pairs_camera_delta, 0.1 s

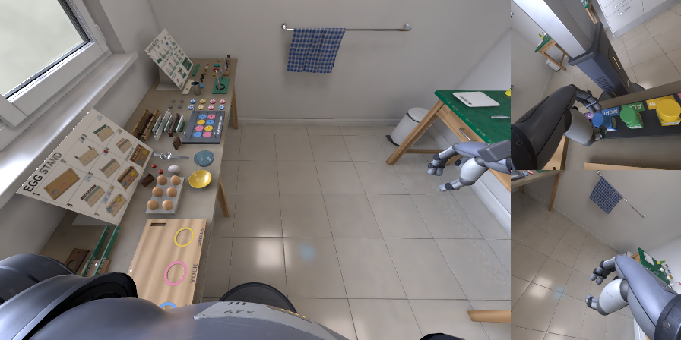R 436 20 439, 0 61 79, 16 -78 60, 29, tips 15 25 124, 23 69 125, 6 69 125, -10 40 66, -22 39 59. L -265 594 364, 1 63 78, -94 26 -20, 33, tips 16 -23 124, 23 -71 125, 6 -71 126, -10 -40 66, -21 -39 60. Base. Head 9 53. Camera 1523, 0 -61 -80

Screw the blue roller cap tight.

R: position x=+0 y=+0 z=-1 grip=-1 thumb thumb_x=+0 thumb_y=+0 thumb_z=+0 index index_x=+0 index_y=+0 index_z=+0 middle middle_x=+0 middle_y=+0 middle_z=+0 ring ring_x=+0 ring_y=+0 ring_z=+0 little little_x=+0 little_y=+0 little_z=+0 | L: position x=+0 y=+1 z=+0 rotation rx=+0.0 ry=-16.4 rz=-21.5 grip=+1 thumb thumb_x=+0 thumb_y=+0 thumb_z=+0 index index_x=+0 index_y=+0 index_z=+0 middle middle_x=-1 middle_y=+1 middle_z=+0 ring ring_x=+0 ring_y=+1 ring_z=+0 little little_x=+0 little_y=+0 little_z=+0 | base forward=+0 left=+0 turn_left=+0.0
